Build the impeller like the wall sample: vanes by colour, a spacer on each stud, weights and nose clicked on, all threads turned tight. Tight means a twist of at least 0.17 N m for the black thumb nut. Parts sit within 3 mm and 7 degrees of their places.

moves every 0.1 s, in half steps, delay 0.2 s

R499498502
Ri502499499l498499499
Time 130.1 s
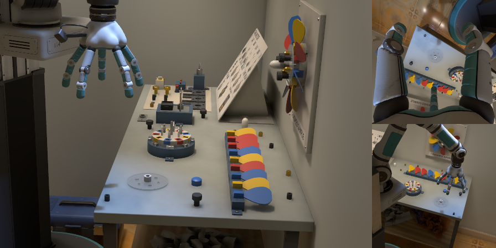C518 R453580580500600500543500590158t500410647i585472647m553573647r447573647l415472647e411453646

Ri510497495l490497495
Ri519494490l481494490
Ri518494489l482494489
Ri517495487l483495487
hold
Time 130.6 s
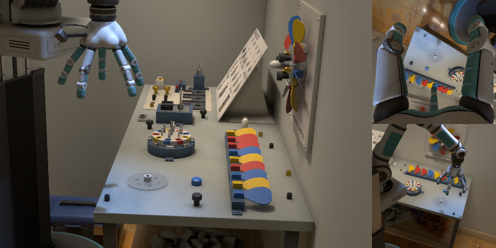C518 R454580580500600500543500590158t500410647i603466638m553573647r447573647l397466638e411453646

Ri509497492l491497492
hold
Ri504498496l496498496
R503500500500508500500t500504500m498497500r502497500
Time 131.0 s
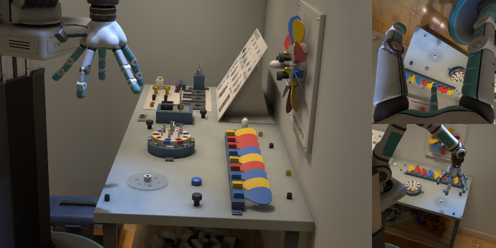C518 R454580580500600500543500590158t500410647i611464631m553573647r447573647l389464631e411453646

R510502500500522500500t500507500m496494500r504494500
R524504501500544500500t500510500m494492500r506492500
R540508500500570500500t500510500m494492500r506492500
R550510500500588500500t500508500m494492500r506492500
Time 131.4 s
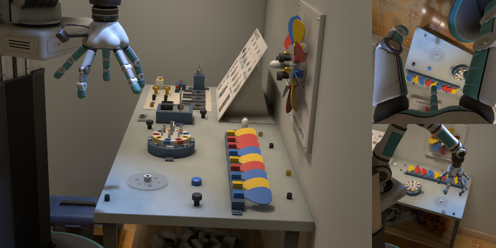C518 R456580579500600500558500581149t500418647i612463630m548566647r452566647l388463630e413454645

R553512499500594500500t500506500m494492500r506492500
R553510499498594499500t500505500m494491500r506491500
R552510501498594499500t500506500m494491500r506491500
R552510501500594500500t500507500m494491500r506491500
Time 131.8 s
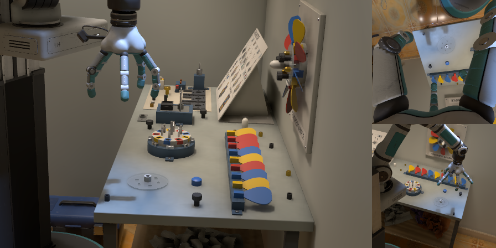C518 R469583579500600500598501518122t500428647i612463629m540555647r460555647l388463629e419457642

R553510499500594500500t500508500m493491500r507491500
R551512498498594499500t500508500m493491500r507491500
R550510500498594499500t500508500m493491500r507491500
R547508500500588497500t500508500m493491500r507491500
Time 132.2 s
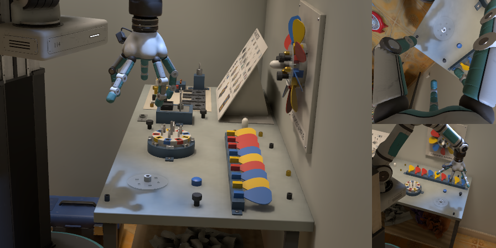C518 R480586579499600500591501458101t500437647i612463629m533545647r467545647l388463629e426461639

R537506500500566497500t500508500m493491500r507491500
R523504499500542500500t500508500m493490500r507491500
R510502500500520500500t500509500m493490500r507490500
Rt500510500m493490500r507490500
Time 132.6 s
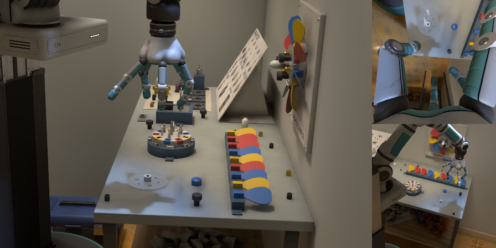C518 R488588579499600500558500419076t500447647i612463629m525534647r475535647l388463629e431464637

Rt500511499m496495499r504495499
Rt500511499m496495499r503495499
R497498500t500511500m497496500r503496500
Rt500511500m498497500r502497500
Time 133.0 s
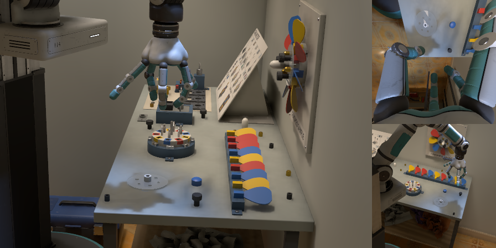C518 R489588579499600500556500417053t500460646i612463629m518526647r481526647l388463629e431465637

R496496502t500502499m498497499r502497499
R494496501t500505498i497502503m496494498r504494498l503502503
Rt500502500i501500500m501500500r500499500l499500500
Rt500502500i501500500m500499500r500499500l499500500
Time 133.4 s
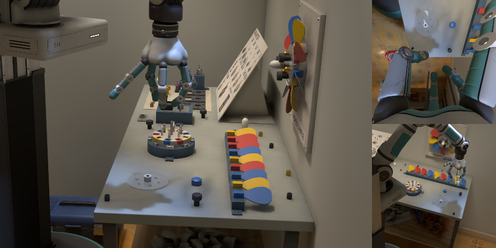C518 R488588579499600500557500418040t500468646i612463630m515521646r484522646l388463630e431464637

Rt500506498i498501502m497497498r503497498l502501502
R499498502t500501501i501500499m501502501r499502501l499500499
R499502502t500501500i501500499m500501500r501500500l499500499
R499514502t500498502m503503502r498503502e500516500
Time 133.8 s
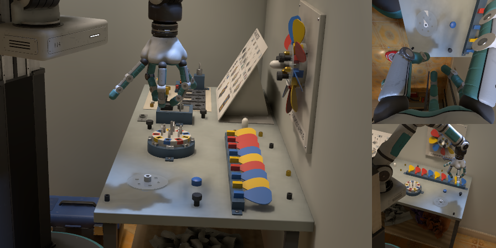C518 R488588579499600500557500418036t500473646i612464630m515520646r485520646l388464630e431464637

R497530500r498502501e500534500
R497544500e501544498
R497552500m500501500r499501500e504546495
R499546502e502544497
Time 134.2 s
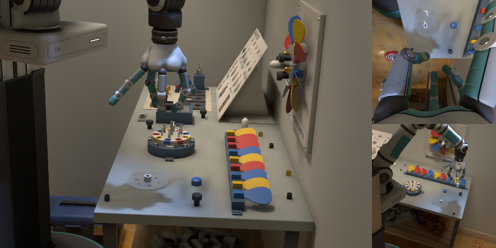C518 R488594579499600500557500418040t500472647i612464629m517522647r484522647l388464629e431470637

R500540500e501542498
R498536499e500540500
R497538500e500540500
R497538500e500540500
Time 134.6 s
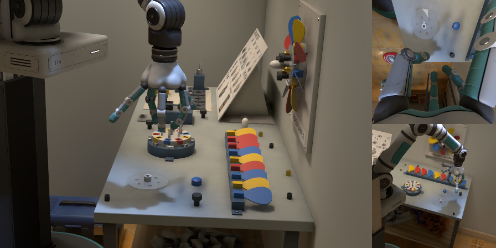C518 R488605579499600500557500418040t500472647i612464629m516523647r483523647l388464629e431480637

R499532502e499538502
R499518502e496530505
hold
hold
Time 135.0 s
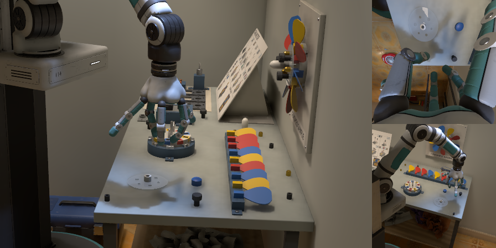C518 R488611579499600500557500418040t500472647i612464629m516523647r483523647l388464629e431487637

hold
hold
hold
R507498508500504500500
R521498518500508500500
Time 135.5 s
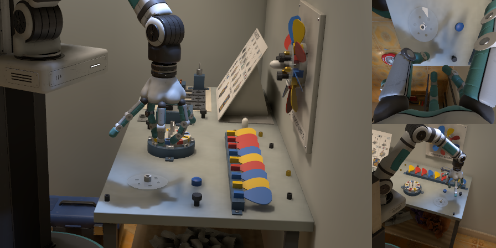C518 R488611579499600500557500418040t500472647i612464629m516523647r483523647l388464629e431487637

R541500535500516500500
R559500551500522500500
R574498565500528497500
R582498571500532497500
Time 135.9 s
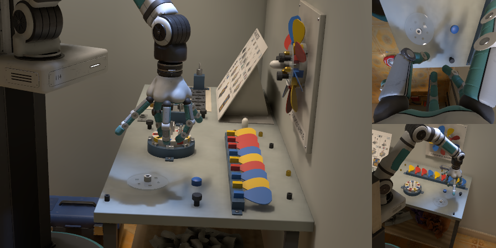C518 R495611585499600500549500413040t500472647i612464629m516523647r483523647l387464629e434488640

R585498573500532500500
R588500573500532500500
R587512574501534498500
R584528572501534498500
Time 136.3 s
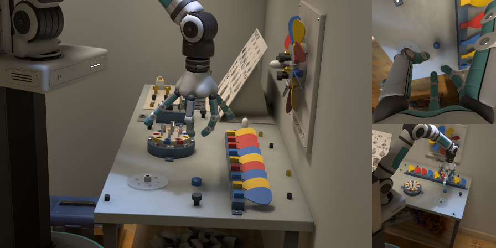C518 R513611600499600499528500404040t500472647i613464629m516523647r483523647l387464629e443491646

R577550564501530498500
R568568556500524497500
R547568540500518497500
R527556525501512498500
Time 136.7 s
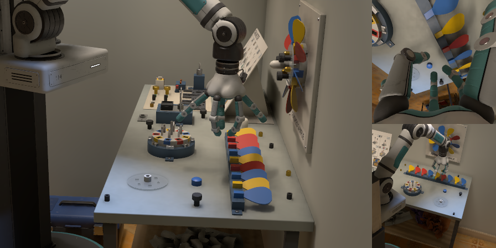C518 R531619615499600500504500400040t500472647i613464629m516523647r483523647l387464629e455501649

R510538510
R500522500
R497508498
hold
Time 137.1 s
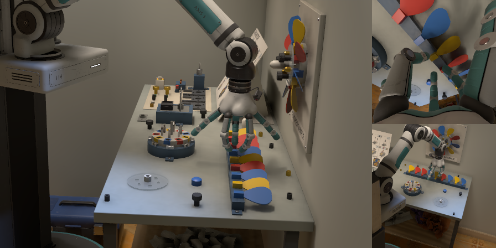C518 R537630620499600500497500400040t500472647i613464629m516523647r483523647l387464629e460507649

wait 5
R498498499
hold
hold
R497506498t500502500m499498500r501499500
R497514498t500506500m497496500r503496500
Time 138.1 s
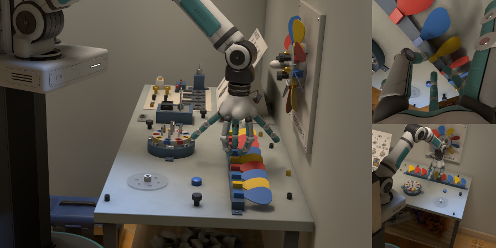C518 R537631620500600500497500400040t500472647i613464629m516523647r483523647l387464629e460507649

R498522499m497496500
R497526500t500501500m499499500r501499500
R497524500t500505498i499500501m497496498r503497498l501500501
R497518500t500501500i500499500m499498500r501499500l500499500
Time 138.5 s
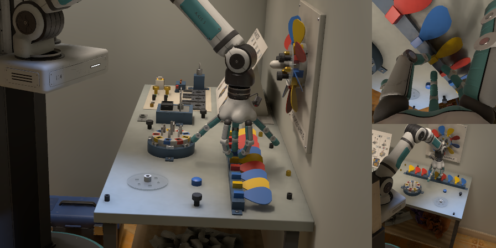C518 R537635620500600500497500400032t500477647i613464629m514519647r486520647l387464629e462509649

Rt500504499i499500500m498497499r502497499l501500500
R497502500t500507496i497501503m496495497r504495497l503501503
Rt500499500i501500499m501501500r500500501l499500499
hold
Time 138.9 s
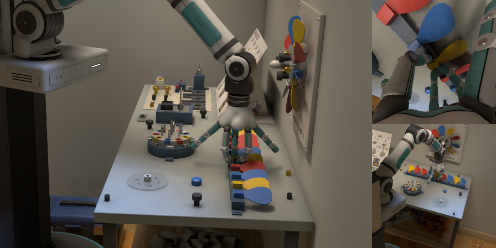C518 R537638620500600500497500400026t500480646i611464630m512517646r488517646l389464630e463511648

Rt500497503m502502502r498502502
R497498498t500503501m499498501r501498500
Rr503496500
Rt500505500m497496500r503496500
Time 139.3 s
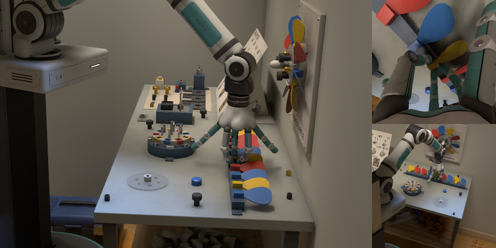C518 R537638620500600500497500400027t500479647i611464631m513517646r487517647l389464631e463511648

Rt500505500m497496500r503496500
Rt500505500m497496500r503496500
Rt500499500m497496500r503496500
Rt500503499m499499499r501498499
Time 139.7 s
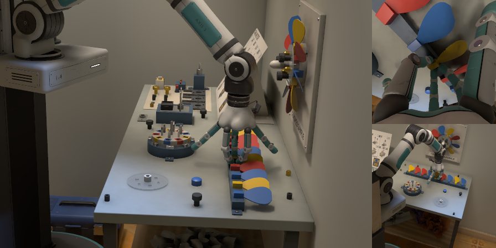C518 R536638620500600500497500400016t500484647i610464631m510513647r490513647l390464632e463511648

Rt500508496i501500499m497496497r503495497l499500499
Rt500514493i498501502m495493495r505493495l502501502
Rt500515491i495501504m494490494r506490493l505501504
R498498499498502499500i494502505l506502505
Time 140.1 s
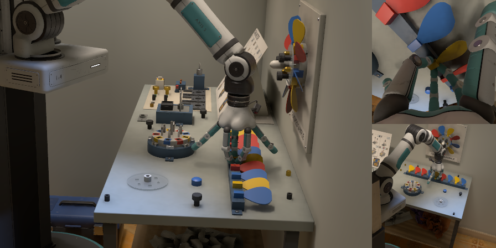C518 R536638620500600500497500400013t500485647i609465633m508512646r492512647l391465633e463511648

Ri494502505l506502505
Rt500513492i494502504l506502504
Ri496501503m496491494l504501503
R498494499
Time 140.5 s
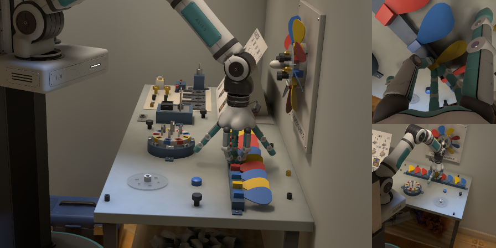C518 R536638620500600499496499400012t500486647i602467639m508512646r493512646l398467639e463511648

R498474499i497501502r504490494l503501502
R497450500500498500500i499500501m496491495l501500501
R488424509500490500500
R476412522500478500500i499500500l501500500
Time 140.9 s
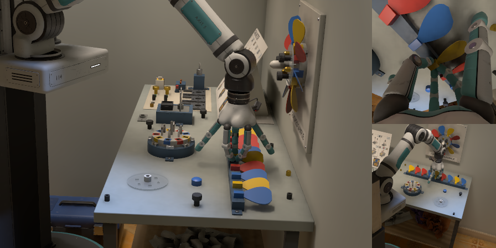C518 R537633620500600499497499400012t500486646i599468641m508512646r493512646l401468641e461508649

R459424542500456500500
R442450562502436501500
R428476576502422501500i496502502r503490494l504502502
R421492583502414501500
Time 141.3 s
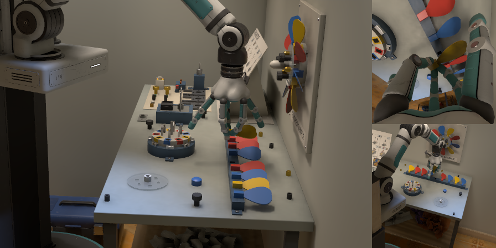C518 R527618630501600500535499406012t500486646i597468641m508512646r493512646l403468641e451494655

R417498585500410503500i495502503m497490495l505502503
R417500585500410503500i495501502l505501502
R419500587502410501500
R420498585502410501500
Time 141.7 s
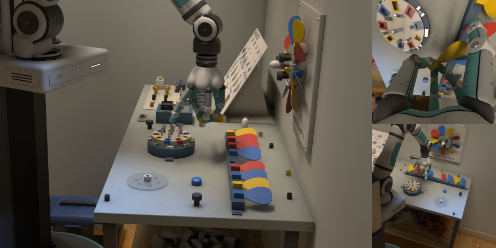C518 R511618647500600499581500441012t500486646i592470644m508512646r492512646l408470644e440484664

R426496577502418501500i499501501r503489495l501501501
R434500566502428501500
R453510547502448501500
R470522530500468503500
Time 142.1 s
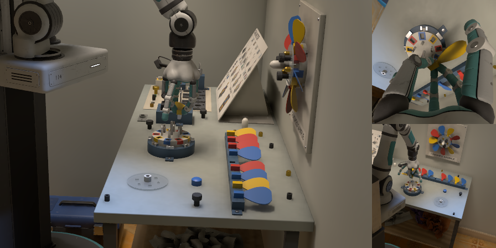C518 R495618664500600500600500499012t500486646i590471645m508512646r492511646l410471645e430477671

R485534514500486503500
R495540504502496501500
R498532499
R500518497
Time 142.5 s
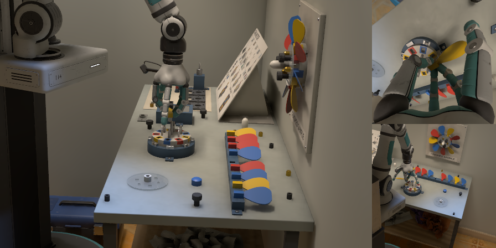C518 R491625668498600500599502514012t500486646i589471645m508512646r492511646l411471645e433479672

R498506499
hold
Rm498489495r502489494
hold
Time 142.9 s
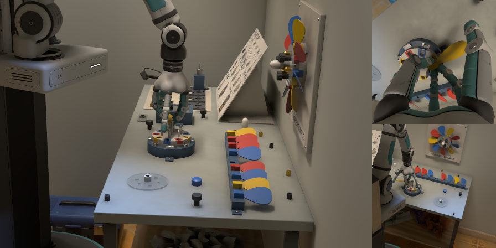C518 R491627668498600500599502514012t500486646i589471645m508512646r492511646l411471645e435480672

hold
R496500499
R494500498500498497500
R496502499
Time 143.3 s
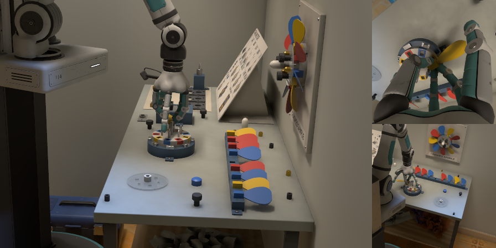C518 R491627668498600500599502514012t500485647i589471645m508511646r492511646l411471645e435480672

R498504499
R498508499
R497508498
R496506499
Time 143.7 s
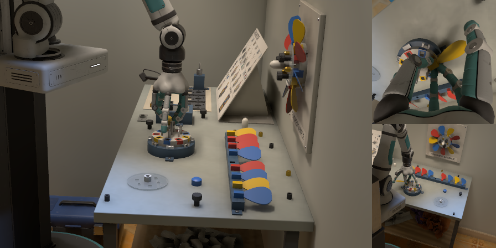C518 R491629668499600500599501515012t500485647i589471645m508511646r492511646l411471645e436481672

R497504500
hold
R498500499
hold
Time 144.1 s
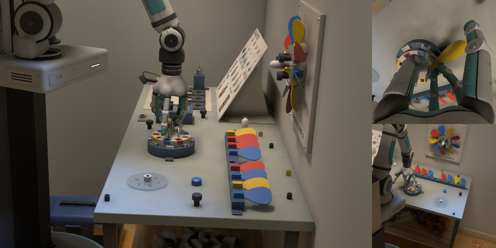C518 R491630668499600500599501515012t500485647i589471645m508511646r492511646l411471645e437481672

hold
R498504499t500511494m499493496r502492496
R498510499t500504498m500497499r500497499
R497510500t500499500m500501500r499500500
R497504500r499500500
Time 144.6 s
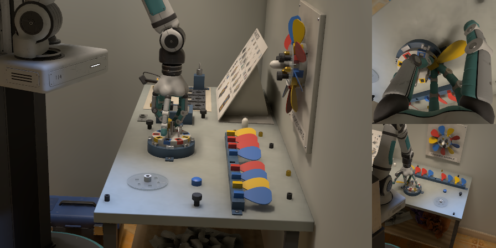C518 R491631668499600500599501515012t500485647i589471645m508511646r492511646l411471645e438482672

Rm501501500r499501500
R497492498t500499500
R497472498t500497500m503502500r498502500
R498454499t500494499i508497496m504504500r496505499l492497496
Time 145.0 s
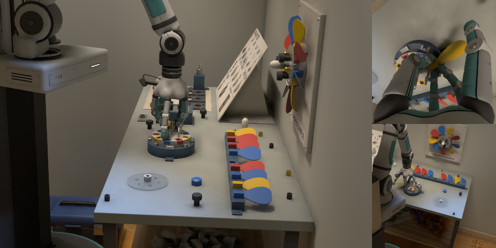C518 R491632668499600500599501515016t500483647i589471645m509513646r491513646l411471645e438482672

R497450500i513496492m503504500r496505500l487496492
R498458499500498500500t500498500i513496492l487496492
R510476490500490500500i512496491l488496491
R525490479502478501500i511496491l489496491
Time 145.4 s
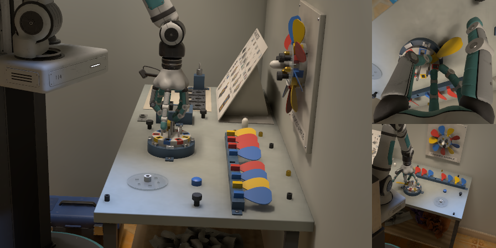C518 R491623668500600500599500515026t500478646i598468641m512516646r488517646l402468641e431478672

R549498461502456501500i509497493m501501500l491497493
R572500446500436500500l494498495
R586500434500424500500i503499498
R594498427501416498500
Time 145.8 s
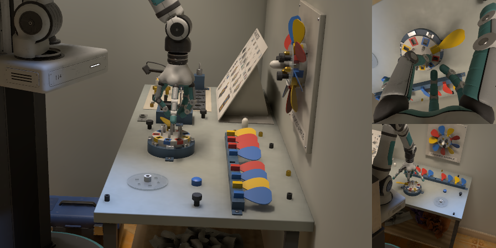C518 R499621662499600500592501538028t500478647i611464631m513517646r487518646l389464631e437481669

R598498425501412498500
R596500427500412497500
R590510432500418497500i502499498
R577522440500428497500
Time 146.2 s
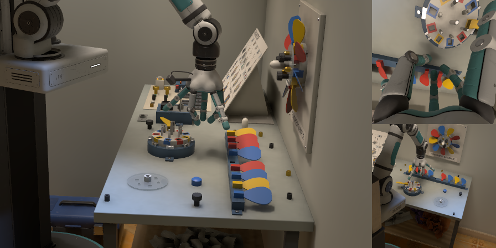C518 R520622647499600501552500585028t500478647i611464631m513518646r487518646l387464629e449491662

R555540456498448499500
R535554473498466499500
R514556488500484497500
R502548497
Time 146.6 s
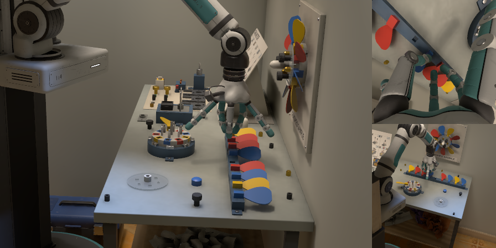C518 R536628635499600500508500600028t500478647i613463629m513518646r487518646l387464629e460504656

R497532500i499500500
R497518500
R498506499
hold
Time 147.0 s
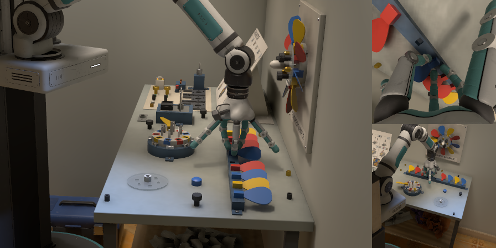C518 R537638635499600501503499600028t500478647i612463630m513518646r487518646l387464629e463508655

Ri501500500
Ri500500501
Rt500502500i500500501m499500501r501499501
Rt500505500m497497501r503497501
